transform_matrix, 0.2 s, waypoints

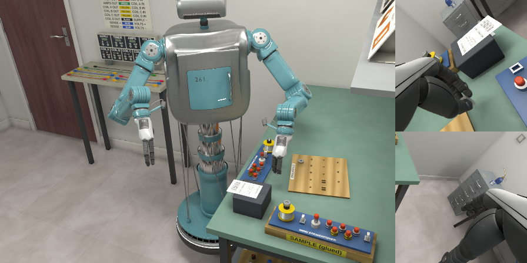R 492 -283 1021, 0 0 -100, 100 0 0, 96, tips 15 -12 123, 21 106 124, 4 106 125. L 530 196 902, 0 1 -100, -91 41 0, 3, tips 15 -38 124, 24 -55 126, 6 -56 125. Base. Camera 1696 -190 1778, -87 6 -49, 12 99 -7
right matrix: 0.000 1.000 0.000 0.492 1.000 0.000 -0.001 -0.283 -0.001 0.000 -1.000 1.021; gripper: 0.096; thumb: 0.015 -0.012 0.123; index: 0.021 0.106 0.124; middle: 0.004 0.106 0.125
left matrix: -0.407 -0.913 0.002 0.530 -0.913 0.407 0.005 0.196 -0.006 0.000 -1.000 0.902; gripper: 0.003; thumb: 0.015 -0.038 0.124; index: 0.024 -0.055 0.126; middle: 0.006 -0.056 0.125
base: 0.000 0.000 0.000

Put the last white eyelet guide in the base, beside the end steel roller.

right matrix: 0.000 1.000 0.000 0.492 1.000 0.000 0.000 -0.283 0.000 0.000 -1.000 1.021
left matrix: -0.485 -0.874 -0.003 0.519 -0.874 0.485 -0.001 0.143 0.002 0.002 -1.000 0.905; gripper: 0.000; thumb: 0.016 -0.047 0.122; index: 0.023 -0.050 0.124; middle: 0.006 -0.053 0.124
